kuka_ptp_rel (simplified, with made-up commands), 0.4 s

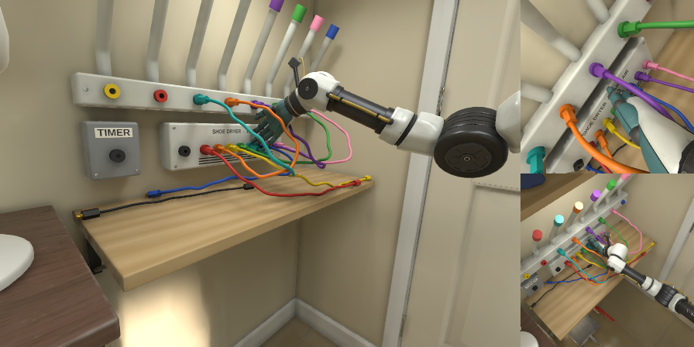R joints 43 40 74 26 -55 108, 676 -562 965, 89 33 -32, 17 -89 -42, 29, tips 56 104 74, 26 144 97, 5 153 102, -10 146 96, -42 123 85. Torso joints 255. Base. Camera 470 113 979, 22 -95 -20, -97 -23 3

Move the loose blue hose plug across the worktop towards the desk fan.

PTP_REL {A1 -0.04, A2 0.00, A3 0.12, A4 -0.06, A5 -0.06, A6 0.07}
GRIP(29.9)
SET_middle({middle_x 0.4, middle_y -0.5, middle_z 1.4})
SET_ring({ring_x -4.9, ring_y -0.7, ring_z -0.1})
SET_little({little_x 0.6, little_y -1.1, little_z 0.3})
